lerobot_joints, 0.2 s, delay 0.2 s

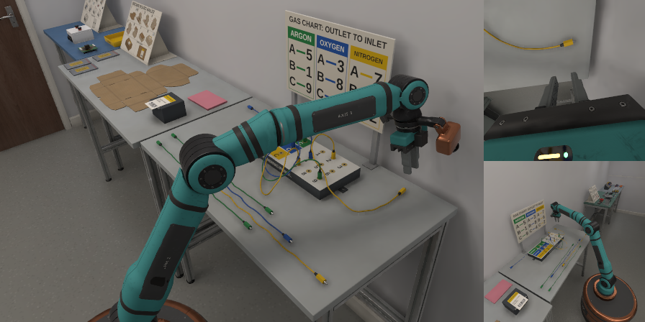R joints 16 25 62 -11 87 67, 883 -279 1004, 4 -21 -98, 99 13 1, 26. Base. Camera 20 -823 1717, 41 71 -57, 83 -55 -8
{"j1.pos": 15.9, "j2.pos": 25.3, "j3.pos": 62.1, "j4.pos": -11.1, "j5.pos": 86.6, "j6.pos": 66.7, "grip.pos": 24, "forward.pos": 0.0, "left.pos": 0.0, "turn_left.pos": 0.0}

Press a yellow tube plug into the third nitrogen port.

{"j1.pos": 17.6, "j2.pos": 27.5, "j3.pos": 61.0, "j4.pos": -1.6, "j5.pos": 91.5, "j6.pos": 102.7, "grip.pos": 24, "forward.pos": 0.0, "left.pos": 0.0, "turn_left.pos": 0.0}
